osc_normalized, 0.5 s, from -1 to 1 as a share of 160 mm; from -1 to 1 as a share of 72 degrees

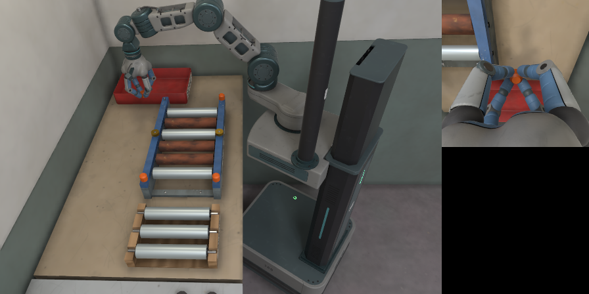R 609 231 140, -1 0 -100, 98 -19 -1, 16, tips 0 -16 156, 18 0 156, 0 19 157, -17 0 157. Base. Camera -333 914 933, 45 -54 -71, -80 -60 -5

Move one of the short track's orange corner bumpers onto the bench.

[0.070, 0.097, -0.500, 0.000, 0.000, 0.000, 0.98, 0.000, 0.000, 0.000, 0.000, 0.000, 0.000, 0.000, 0.000, 0.000, 0.000, 0.000, 0.000, 0.000, 0.000, 0.000]
